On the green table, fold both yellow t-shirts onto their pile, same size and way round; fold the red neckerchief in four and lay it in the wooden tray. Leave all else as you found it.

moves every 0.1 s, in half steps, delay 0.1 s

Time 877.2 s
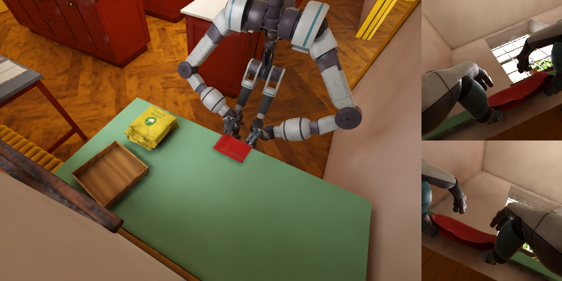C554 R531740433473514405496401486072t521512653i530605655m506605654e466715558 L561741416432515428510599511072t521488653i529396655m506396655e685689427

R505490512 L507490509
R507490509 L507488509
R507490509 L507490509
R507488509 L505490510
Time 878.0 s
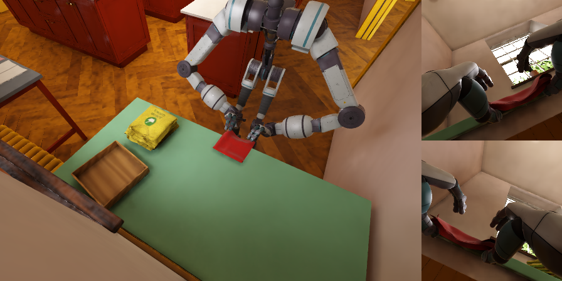C554 R533736437473514405496401486072t521512653i530605655m506605654e465714560 L563736420432515428510599511072t521488653i529396655m506396655e689687427

R503488506 L502488504
R502490504 L500488502
R502490502 L502490502
R502490502 L502490502e497494494
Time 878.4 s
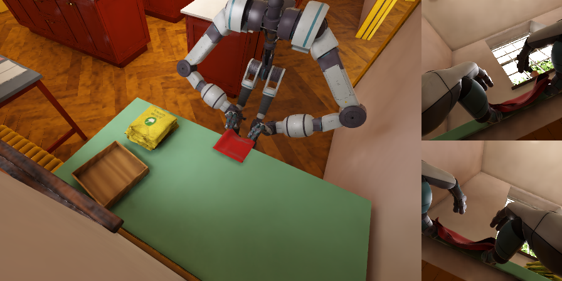C554 R534734438473514405496401486072t521512653i530605655m506605654e465714561 L564734421432515428510599511072t521488653i529396655m506396655e690686427

R500490502 L502492502
R500494500
hold
hold
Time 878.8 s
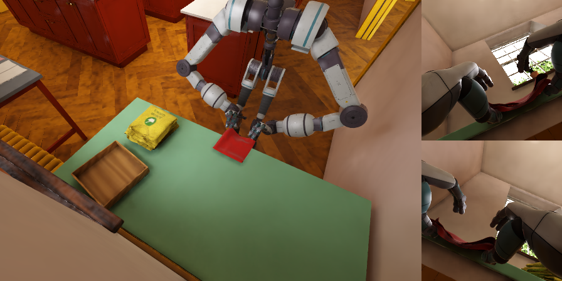C554 R534732438473514405496401486072t521512653i530605655m506605654e464713561 L564733421432515428510599511072t521488653i529396655m506396655e690685426

L500500500
R500502500t500504500i500498499m500497500 Lt500497500i500503500m500503500
R500504500t500506500i500496499m500495500 L500502500t500495500i500505500m500505500
Ri500495500 L500504500t500495500m500505500
R500504502502500500500t500505500i500495500m500495500 L500506502t500496500i500505500m500505500
R500506502t500504500i500495500m500495500 L500506502t500496500i500505500m500505500
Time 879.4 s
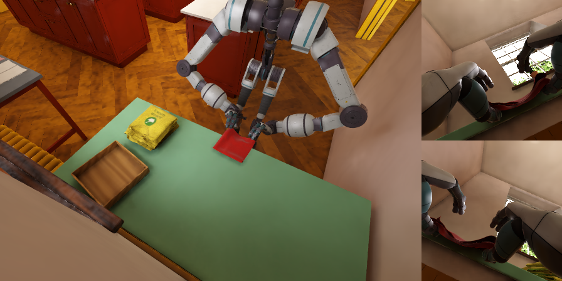C554 R534733438473514405496401486063t521517653i530600654m506600654e464713561 L564733421432515428510599511063t522484653i529400655m506401655e690686426

R500506502i500495500m500495500 L500506502t500496500i500505500m500505500
R500506500502500500500t500503500i500495500m500495500 L500504500502500498500t500496500i500505500m500505500
R500506500t500503500i500496500m500495500 L500504500t500496500i501505500m500505500
R500506500t500504500i500496500m500495500 L500504500t500496500i501505500m500505500
